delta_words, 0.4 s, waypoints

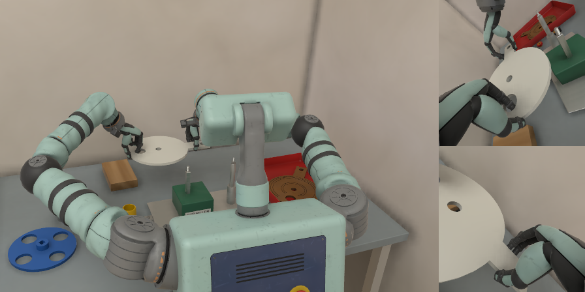R -53 649 1277, -1 100 1, -35 -1 94, 34, tips 13 16 104, 20 62 105, 5 62 105. L -232 650 1198, -1 100 0, -70 0 -71, 5, tips 13 -27 104, 13 -50 105, 6 -38 53. Base. Camera 812, 2 45 89, 100 -5 0

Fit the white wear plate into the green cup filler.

R right 56 up 37 near 59 tipnear 1 cw 1 close 14t502525492i499486497m500487496 L right 57 up 38 near 60 cw 1 tipright 1 close 5t507476490i505522490m500500501 B500501500
